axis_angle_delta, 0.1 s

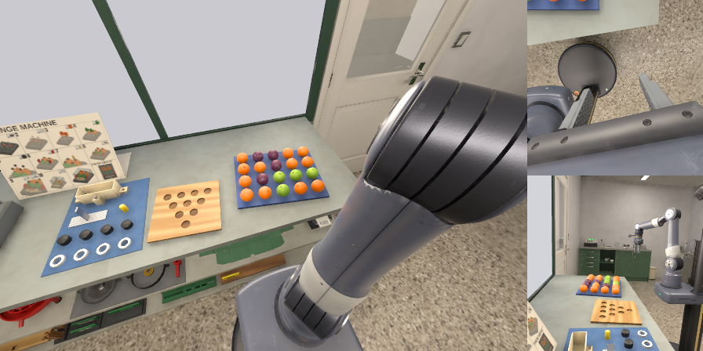R 267 -323 283, 3 1 -100, 16 -99 0, 69. Base. Camera 15 130 704, 63 -19 -75, -29 -96 0

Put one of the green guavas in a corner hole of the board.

position: 4.4 3.1 -0.6; rotation: 0.10 -0.17 0.98 3.6
base: 0.0 0.0 0.0
